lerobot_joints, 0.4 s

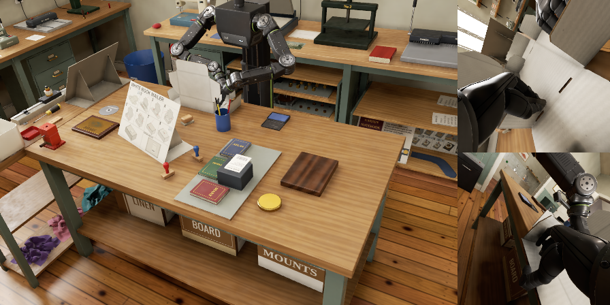R joints 52 26 -99 115 3 -41 57, 353 110 0, 16 30 -94, 45 82 34, 30, tips 15 10 91, 13 67 91, 5 37 62, -8 34 56, -18 33 50. L joints 43 52 -61 102 83 -44 -58, 503 152 24, 33 -5 -94, -7 99 -8, 0, tips 13 -33 104, 18 -43 106, 3 -42 104, -10 -41 101, -22 -40 91. Torso joints 769. Base. Camera 2039 1520 1155, -62 -53 -58, -61 79 -7
{"right_j1.pos": 51.7, "right_j2.pos": 25.6, "right_j3.pos": -99.0, "right_j4.pos": 115.1, "right_j5.pos": 2.8, "right_j6.pos": -40.8, "right_j7.pos": 57.1, "right_grip.pos": 37, "right_thumb_x.pos": 15.4, "right_thumb_y.pos": 9.9, "right_thumb_z.pos": 90.7, "right_index_x.pos": 13.2, "right_index_y.pos": 67.5, "right_index_z.pos": 91.3, "right_middle_x.pos": 5.0, "right_middle_y.pos": 36.7, "right_middle_z.pos": 62.5, "right_ring_x.pos": -8.3, "right_ring_y.pos": 33.8, "right_ring_z.pos": 55.7, "right_little_x.pos": -18.0, "right_little_y.pos": 33.2, "right_little_z.pos": 50.4, "left_j1.pos": 42.9, "left_j2.pos": 52.4, "left_j3.pos": -61.3, "left_j4.pos": 101.6, "left_j5.pos": 83.4, "left_j6.pos": -43.8, "left_j7.pos": -58.3, "left_grip.pos": 0, "left_thumb_x.pos": 12.5, "left_thumb_y.pos": -33.0, "left_thumb_z.pos": 103.6, "left_index_x.pos": 18.0, "left_index_y.pos": -42.9, "left_index_z.pos": 105.7, "left_middle_x.pos": 3.3, "left_middle_y.pos": -42.1, "left_middle_z.pos": 103.6, "left_ring_x.pos": -9.9, "left_ring_y.pos": -41.0, "left_ring_z.pos": 101.5, "left_little_x.pos": -22.3, "left_little_y.pos": -40.0, "left_little_z.pos": 90.9, "t1.pos": 769.4, "forward.pos": 0.0, "left.pos": 0.0, "turn_left.pos": 0.0}

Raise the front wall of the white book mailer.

{"right_j1.pos": 53.0, "right_j2.pos": 26.4, "right_j3.pos": -98.3, "right_j4.pos": 116.9, "right_j5.pos": 2.4, "right_j6.pos": -40.8, "right_j7.pos": 58.0, "right_grip.pos": 35, "right_thumb_x.pos": 11.4, "right_thumb_y.pos": 11.9, "right_thumb_z.pos": 90.4, "right_index_x.pos": 13.2, "right_index_y.pos": 67.6, "right_index_z.pos": 91.3, "right_middle_x.pos": 5.0, "right_middle_y.pos": 36.7, "right_middle_z.pos": 62.6, "right_ring_x.pos": -8.4, "right_ring_y.pos": 33.9, "right_ring_z.pos": 55.2, "right_little_x.pos": -17.5, "right_little_y.pos": 33.0, "right_little_z.pos": 49.7, "left_j1.pos": 42.8, "left_j2.pos": 52.2, "left_j3.pos": -61.4, "left_j4.pos": 101.1, "left_j5.pos": 83.9, "left_j6.pos": -44.0, "left_j7.pos": -58.7, "left_grip.pos": 0, "left_thumb_x.pos": 16.9, "left_thumb_y.pos": -60.7, "left_thumb_z.pos": 89.3, "left_index_x.pos": 14.3, "left_index_y.pos": -17.7, "left_index_z.pos": 90.9, "left_middle_x.pos": 3.8, "left_middle_y.pos": -37.1, "left_middle_z.pos": 101.3, "left_ring_x.pos": -10.4, "left_ring_y.pos": -39.2, "left_ring_z.pos": 100.3, "left_little_x.pos": -22.0, "left_little_y.pos": -39.9, "left_little_z.pos": 91.3, "t1.pos": 770.0, "forward.pos": 0.0, "left.pos": 0.0, "turn_left.pos": 0.0}
